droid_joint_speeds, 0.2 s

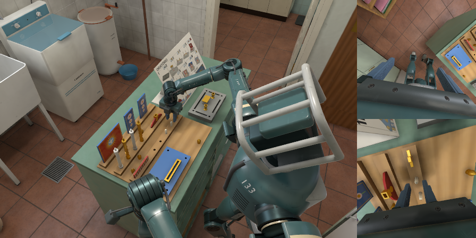R joints 103 95 -120 102 -95 74 -51, 328 -523 88, 0 -1 -100, -86 52 0, 31. L joints 131 38 -102 103 -55 97 -116, 391 145 400, 0 0 -100, 0 -100 0, 110. Torso joints 437. Base. Camera 331 391 1108, -3 -66 -75, -100 5 -1

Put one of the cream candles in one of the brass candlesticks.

[-0.08, -0.05, -0.07, -0.06, 0.05, -0.16, -0.07, 0.72, 0.00, 0.00, 0.00, -0.01, 0.00, 0.00, 0.00, 0.00, 0.000, 0.000, 0.000, 0.00]
